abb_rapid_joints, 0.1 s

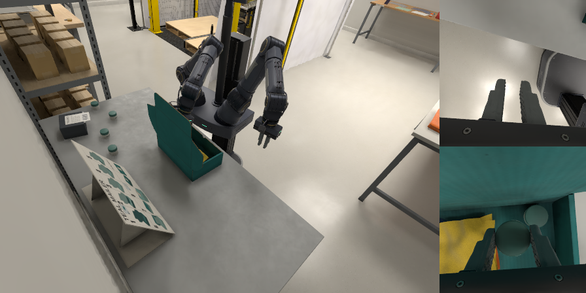R joints -80 63 -58 80 20 56 39, 474 122 127, 37 -7 -93, -18 -98 1, 41. L joints -4 -2 -42 96 -17 73 -35, 295 493 181, 0 0 -100, 1 -100 0, 18. Torso joints 425. Base. Camera 1066 757 885, -61 -39 -69, -61 78 10
T_ROB_R: MoveAbsJ [-79.8,62.8,-57.6,80.0,20.0,55.6,38.6], vmax, fine, tool0;
T_ROB_R: g_MoveTo 41.0;
T_ROB_L: MoveAbsJ [-3.7,-1.7,-42.2,95.5,-17.4,73.4,-35.1], vmax, fine, tool0;
T_ROB_L: g_MoveTo 17.6;
Set_torso [425.4];
Set_base [0.0,0.0,0.0];

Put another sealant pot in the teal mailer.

T_ROB_R: MoveAbsJ [-78.7,64.7,-56.6,77.7,20.5,55.6,39.4], vmax, fine, tool0;
T_ROB_R: g_MoveTo 38.6;
T_ROB_L: MoveAbsJ [-3.7,-1.7,-42.2,95.5,-17.4,73.5,-35.1], vmax, fine, tool0;
